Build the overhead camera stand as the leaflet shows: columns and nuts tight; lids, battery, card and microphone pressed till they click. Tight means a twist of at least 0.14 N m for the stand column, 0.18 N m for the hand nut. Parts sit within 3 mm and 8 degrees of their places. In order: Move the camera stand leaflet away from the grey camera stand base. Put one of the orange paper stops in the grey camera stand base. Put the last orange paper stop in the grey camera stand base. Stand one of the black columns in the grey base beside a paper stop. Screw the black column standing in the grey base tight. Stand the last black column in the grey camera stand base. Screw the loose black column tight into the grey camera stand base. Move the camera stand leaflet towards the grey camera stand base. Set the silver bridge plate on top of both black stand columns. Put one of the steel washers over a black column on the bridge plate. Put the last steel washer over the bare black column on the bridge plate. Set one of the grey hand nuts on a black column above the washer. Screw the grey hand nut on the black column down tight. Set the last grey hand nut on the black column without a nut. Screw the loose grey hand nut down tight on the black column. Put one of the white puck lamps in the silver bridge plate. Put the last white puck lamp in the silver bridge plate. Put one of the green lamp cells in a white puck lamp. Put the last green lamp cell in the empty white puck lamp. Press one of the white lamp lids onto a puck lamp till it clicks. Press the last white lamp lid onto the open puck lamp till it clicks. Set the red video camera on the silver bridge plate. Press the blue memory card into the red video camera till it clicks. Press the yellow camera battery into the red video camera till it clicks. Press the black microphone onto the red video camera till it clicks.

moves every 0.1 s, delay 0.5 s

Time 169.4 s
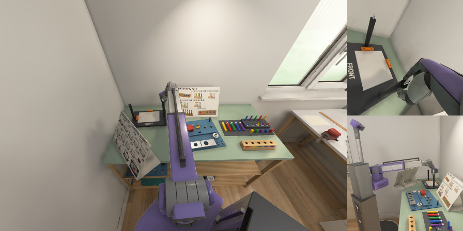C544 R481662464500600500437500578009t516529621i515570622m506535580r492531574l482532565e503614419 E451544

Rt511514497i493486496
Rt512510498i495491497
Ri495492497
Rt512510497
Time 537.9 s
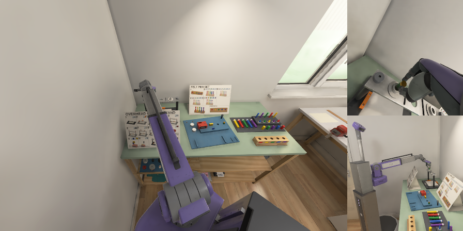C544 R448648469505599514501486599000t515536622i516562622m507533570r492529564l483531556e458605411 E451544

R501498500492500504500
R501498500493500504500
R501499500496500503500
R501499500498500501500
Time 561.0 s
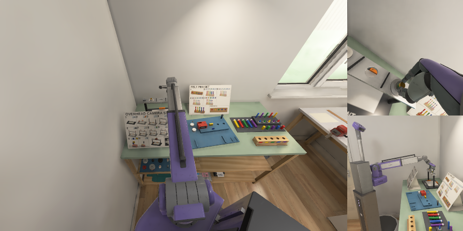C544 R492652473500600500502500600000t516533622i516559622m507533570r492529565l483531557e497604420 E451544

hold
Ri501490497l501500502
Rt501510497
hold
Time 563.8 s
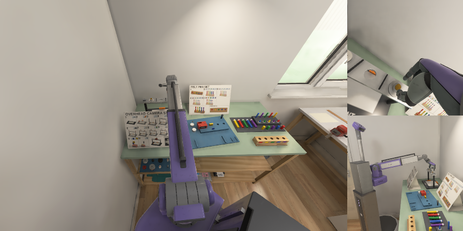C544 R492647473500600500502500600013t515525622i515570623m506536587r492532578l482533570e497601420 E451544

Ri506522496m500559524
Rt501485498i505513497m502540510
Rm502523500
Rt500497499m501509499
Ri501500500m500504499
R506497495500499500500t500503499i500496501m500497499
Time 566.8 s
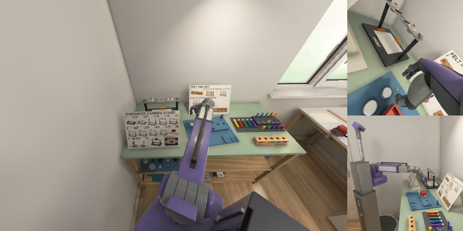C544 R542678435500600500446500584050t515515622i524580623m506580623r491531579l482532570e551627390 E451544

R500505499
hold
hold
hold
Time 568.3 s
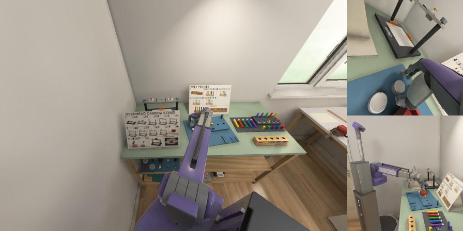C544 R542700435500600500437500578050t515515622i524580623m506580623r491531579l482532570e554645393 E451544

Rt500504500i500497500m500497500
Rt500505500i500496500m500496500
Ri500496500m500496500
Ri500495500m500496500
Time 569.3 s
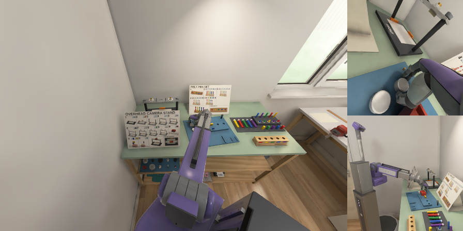C544 R542704435500600500438500578040t515520622i523575623m506575623r491531579l482532570e554649393 E451544

Rm500496500
Rt501503500i500496500m500500499r500500499
Rt501513497i499491498m500497498r500499497l501500499
Rt502521494i499489497m500493497r500499496l501499496
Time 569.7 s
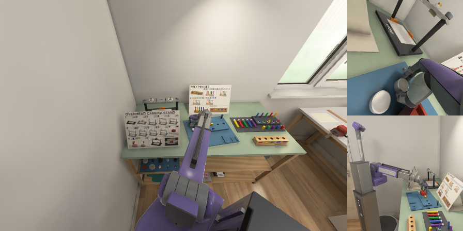C544 R542704435500600500438500578033t515522622i524569623m506570623r491531579l482532570e554649393 E451544

Rr500499496l502499496
Rt502519495i498489498m500492498r500499496l502499496
Ri498488498r500499496l502499496
Rr500499496l501499496
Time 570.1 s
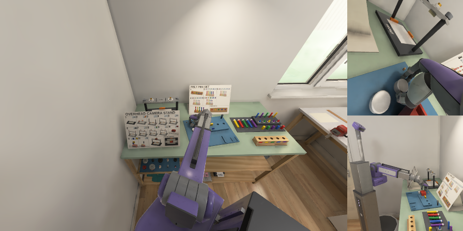C544 R542704435500600500438499578032t515520622i524567623m506567623r491531579l482532570e554649393 E451544

Rt502520495m499491497r500499496l501499496
R500498499t502521494i498487497r500499496
R500490499r500499496l500500498
R498480499r500499496l500501498
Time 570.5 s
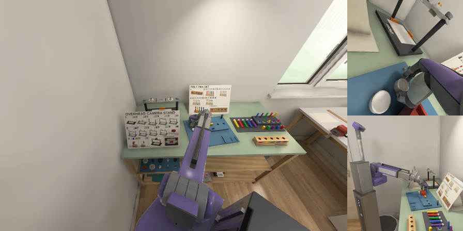C544 R542704435500600500438500578029t515523622i524567623m506567622r492530575l483531566e554649393 E451544

R491468499t503522493m500491496r500499496
R482460498i498487497r500500496l500501498
R470460496t503523493
R459465496t503525491i498485496m500490496r500500497
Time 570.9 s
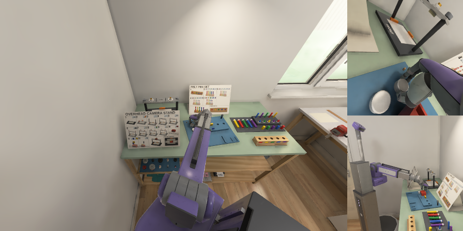C544 R542704435500600500438499578029t515523622i524566623m506566623r492529570l484530561e554648393 E451544

R452469498r500501497
R450471502500499500500
R451473507t503525492
R452473512
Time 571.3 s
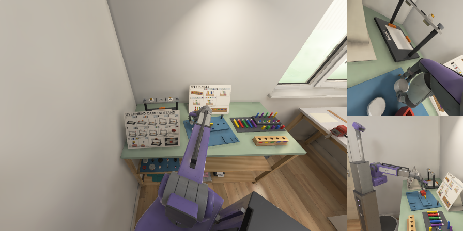C544 R539692435500600500438500578029t515523622i524566623m506566622r492528567l483531558e551639392 E451544

R452472516
R453473518
R453473520
R454473521
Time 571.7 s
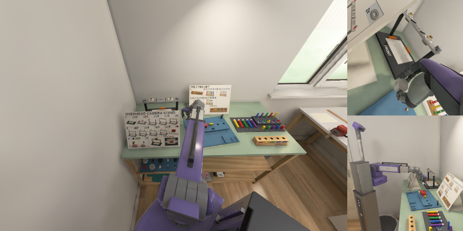C544 R521679434500600500437500578028t515523622i525566623m506566622r492529564l483531557e535627391 E451544

R455473522
R455472523
R456472524
R456473523
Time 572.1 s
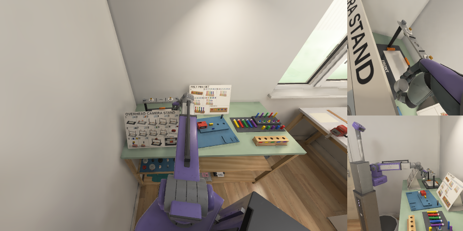C544 R502668440501600500437500578028t515523622i525566623m506566622r492529564l483531557e519618396 E451544

R456473523
R456474524
R455475525
R456479524
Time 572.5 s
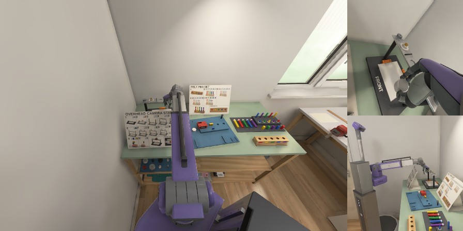C544 R483657450500600500437500578028t515523622i525566623m506566622r492529564l483531557e504609406 E451544

R462492520
R472506515
R485515508
R495517502t504525492i497485496
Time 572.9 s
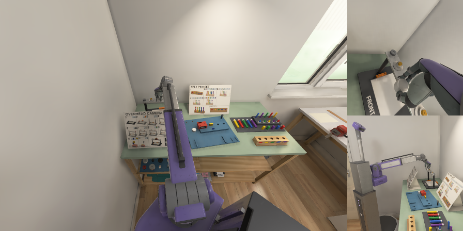C544 R465646460500600500437500578028t515523622i525566623m506566622r492529564l483531557e489600416 E451544

R501512499
hold
hold
hold
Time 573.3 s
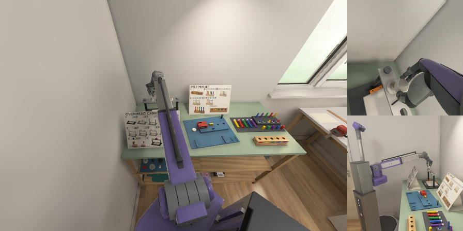C544 R449643469500600500437500578028t515523622i525566623m506566622r492529564l483531557e475596425 E451544

Ri497487497l501500504
hold
hold
Ri498486497
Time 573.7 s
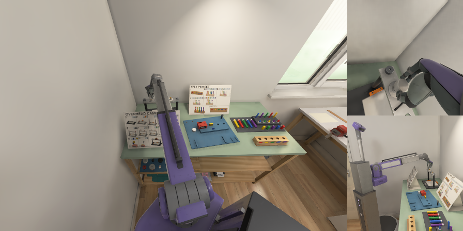C544 R448648469500600500437500578028t515523622i524566623m506566622r492529564l483531557e474601426 E451544

Rl501499503
hold
hold
hold
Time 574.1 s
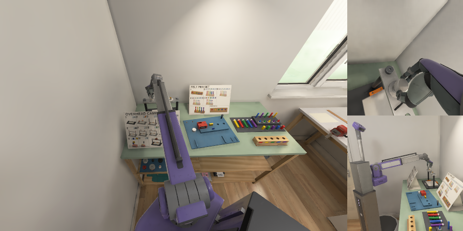C544 R448648469500600500437500578029t516523622i523567623m506566622r492529565l483531558e474601426 E451544

hold
R500500499
R500502499
R500503499
R500504500
R500504500
R500504499
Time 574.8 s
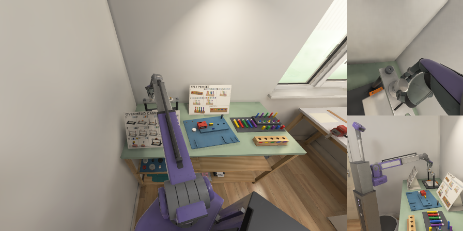C544 R448648469500600500437500578029t516523622i524567623m506566622r493529565l483530560e474601426 E451544

R501503499
R501503499
R501503499
R500503499
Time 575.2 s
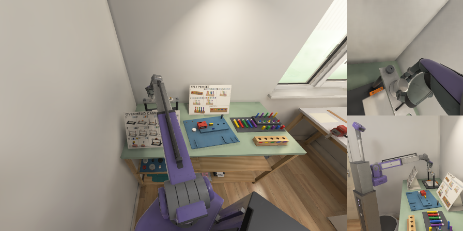C544 R448649470500600500437500578029t516523622i524567623m506566622r493529565l483530560e474602426 E451544

R500502499
hold
hold
hold
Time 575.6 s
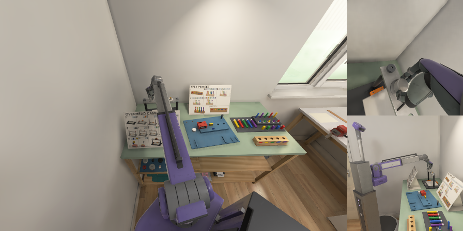C544 R448651469500600500437500578029t516523622i524567623m506566622r493529565l483530560e474604426 E451544

R500500499t500513497i499492498m500497499r499502512l500503510
R500502499t501523493i499486497m500492497r499501508l500502507
R501504499t503532488i498481495m500487495r499500501l501501501
R501504499
R501506500t504531489r500499496l502500496
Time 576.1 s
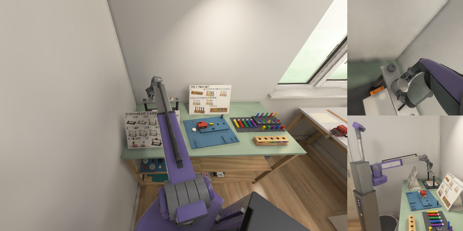C544 R448652469500600500437500578029t516523622i524567623m506566622r493529565l483530560e474605426 E451544

R500507500m499486495r500499496l501500496
R500508499
Rt505531489r500499496l501500496
R500506500
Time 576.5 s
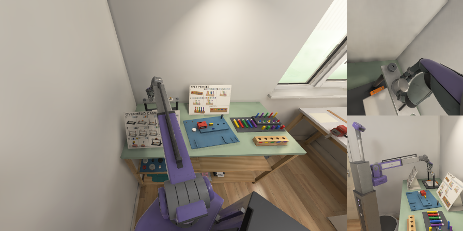C544 R448653469500600500437499578028t515523622i525566623m506566622r492530571l482531565e474606426 E451544

R500503500r500500497l501500498
R500501500
R500499499
hold
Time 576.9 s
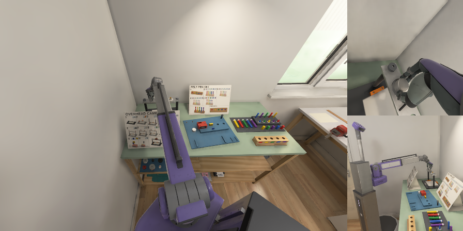C544 R448653470500600501437499578028t514524622i525566623m506566622r492529567l482531560e474606426 E451544

hold
Rt504529490i497483496m500488495r500500498
Rt502514497i498493499m500495498r500500499
Rt500499500i500500499m499500500r500500501
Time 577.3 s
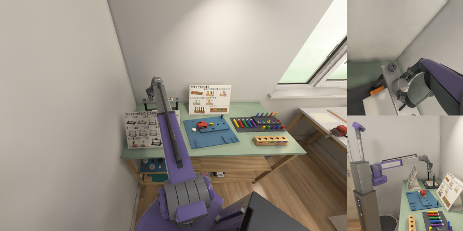C544 R448653470500600500437500578028t515523622i525566623m506566622r492528565l483531557e474606426 E451544

Ri500501500m500501500r500500501
Rm500501500
Rt500500499i500501500m500501500
Rt500499500i500503500m500502500
Rt500496500i500507499m500506500r500500502l500500502
Rt500493500i499510499m500509500r499501505l500499505
Ri499510499m501510500r499501505l500501508
Rt500497500i499506500r499503507l500501505
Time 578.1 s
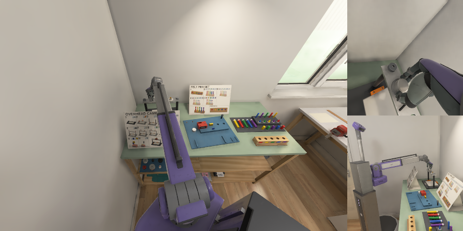C544 R448653469500600500437500578032t515521622i525568624m506568623r493528565l483531557e474606426 E451544

Rt499500500i500502500r499502505l500501503
Rt500501500r499502504l500501502
R501489499r500501503l500501502
R502474498500499500500l500501502
R510470488500496500500r500500502l500501505
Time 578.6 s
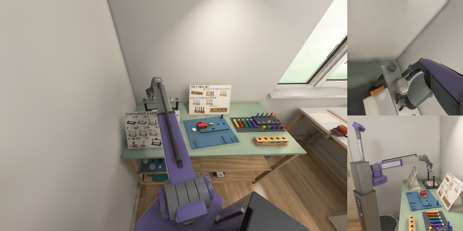C544 R448653469500600500437500578048t515515622i524578623m506577623r492529570l482530562e474606425 E451544

R521477474500493500500
R529494464500492500500l500500502
R533510461500492500500l500500501
R536521464499493500500l500500501
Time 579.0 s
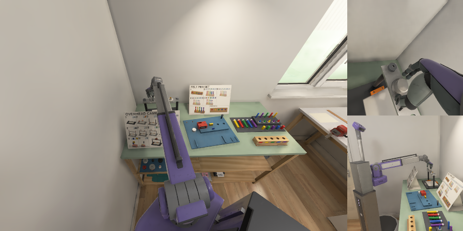C544 R448652469500600500437500578050t515515622i524580623m506580623r491531576l482532566e474605425 E451544

R539525468499494500500
R541525473499494500500
R544526475500494500500
R545526478500493500500
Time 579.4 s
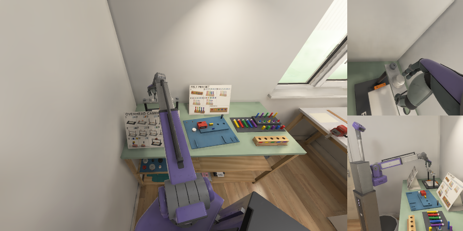C544 R455644461500600501431500572050t515515622i524580623m506580623r491532578l482532570e481598418 E451544

R546525479499494499500
R546525481499494499500
R546525481499494500500
R547525482500494500500
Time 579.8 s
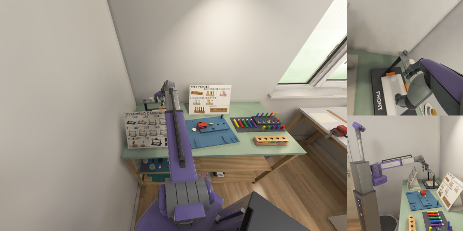C544 R470653448500600500425499566050t515515622i524580623m506580623r491532578l482532570e496606407 E451544

R547525483500494499500
R546524484500494499500
R546525484499494499500
R547525484499494499500
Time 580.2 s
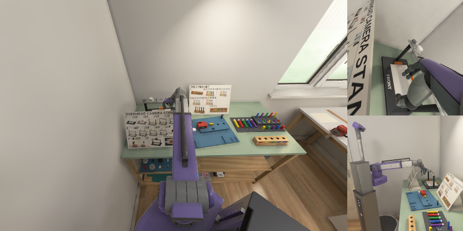C544 R489664439500600500419500559050t515515622i524580623m506580623r491532578l482532570e513615400 E451544

R547525484499494499500
R547525485500494499500
R547525485500494499500
R543523485499494500500
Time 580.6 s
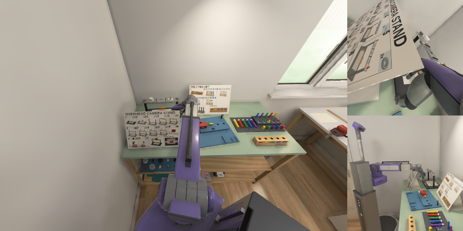C544 R508675432499600501414499551050t515515622i524580623m506580623r491532578l482532570e529624396 E451544

R539521487499495500500
R528518490500496499500
R518516494500497499500
R508510497
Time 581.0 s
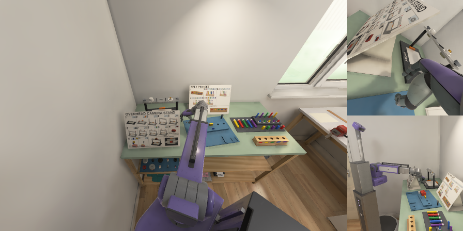C544 R527685426500600501410499544050t515515622i524580623m506580623r491532578l482532570e546633393 E451544

R502504499
hold
hold
hold
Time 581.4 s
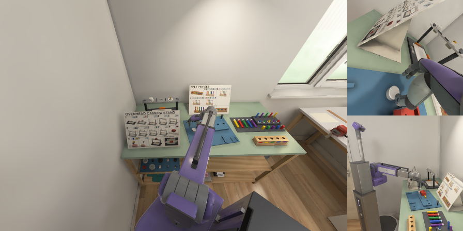C544 R543694420499600501407499537050t515515622i524580623m506580623r491532578l482532570e560641391 E451544

hold
hold
hold
hold
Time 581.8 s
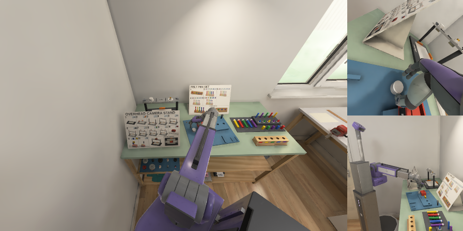C544 R545697420500600500407499536050t515515622i524580623m506580623r491532578l482532570e562643391 E451544

R499500500
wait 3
R500507500
R500515500
R500517500
R499514499
R499507499
hold
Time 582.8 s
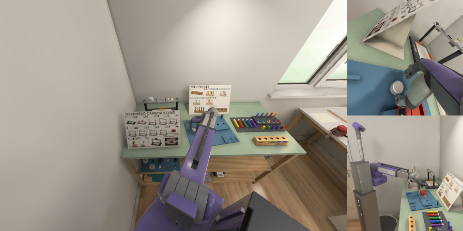C544 R545697420500600500407500536050t515515622i524580623m506580623r491532578l482532570e562643391 E451544

R500500500
hold
hold
Rt500503500i500496500m500497500
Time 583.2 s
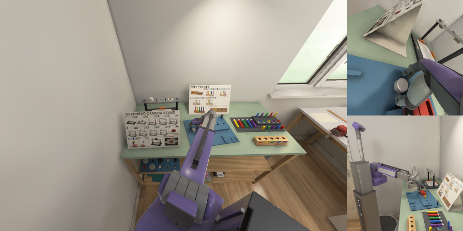C544 R545704420500600500407500536050t515515622i524580623m506580623r491532578l482532570e562648391 E451544

Rt500504500i500494500m500495500
Rt500504500m500495500
Ri500495500m500495500
Ri500495500m500495500
Rt500502500i500496500m500495500
Rt500504500i500496500m500495500
Rt500505500i500496500m500495500
